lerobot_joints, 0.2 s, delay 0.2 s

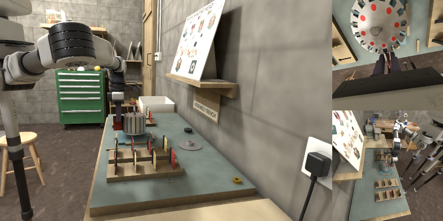R joints 49 105 -90 133 -80 80 80, 572 110 126, 0 0 -100, 7 -100 0, 17. Torso joints 616. Base. Camera 632 -762 377, 17 96 -24, 99 -16 3
{"j1.pos": 48.8, "j2.pos": 104.6, "j3.pos": -90.4, "j4.pos": 133.3, "j5.pos": -79.8, "j6.pos": 79.8, "j7.pos": 79.7, "grip.pos": 15, "t1.pos": 615.8, "forward.pos": 0.0, "left.pos": 0.0, "turn_left.pos": 0.0}

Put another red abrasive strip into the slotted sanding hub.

{"j1.pos": 47.3, "j2.pos": 106.1, "j3.pos": -85.7, "j4.pos": 130.1, "j5.pos": -75.1, "j6.pos": 82.8, "j7.pos": 73.9, "grip.pos": 15, "t1.pos": 615.6, "forward.pos": -0.1, "left.pos": 0.0, "turn_left.pos": 0.0}
